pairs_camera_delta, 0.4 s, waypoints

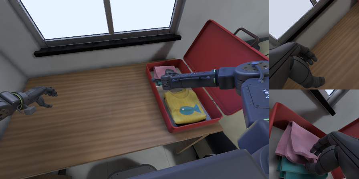R 204 -72 765, 12 32 94, 32 -91 27, 23, tips 13 22 104, 17 58 105, 3 58 105, -11 56 102, -23 58 92. L -367 47 527, 10 47 88, -5 89 -46, 39, tips 12 -13 105, 18 -65 105, 3 -65 106, -11 -65 102, -23 -67 92. Base. Head -12 52. Camera 619, 0 -61 -79

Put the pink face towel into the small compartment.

R: position x=-1 y=+5 z=-2 grip=-12 thumb thumb_x=+0 thumb_y=+4 thumb_z=+0 index index_x=+0 index_y=-7 index_z=+0 middle middle_x=+0 middle_y=-8 middle_z=+0 ring ring_x=+0 ring_y=-7 ring_z=+0 little little_x=+0 little_y=-7 little_z=+0 | L: position x=+0 y=+0 z=+0 grip=+1 thumb thumb_x=+0 thumb_y=-1 thumb_z=+0 index index_x=+0 index_y=+0 index_z=+0 middle middle_x=+0 middle_y=+1 middle_z=+0 ring ring_x=+0 ring_y=+0 ring_z=+0 little little_x=+0 little_y=+1 little_z=+0 | base forward=+0 left=+0 turn_left=+0.0
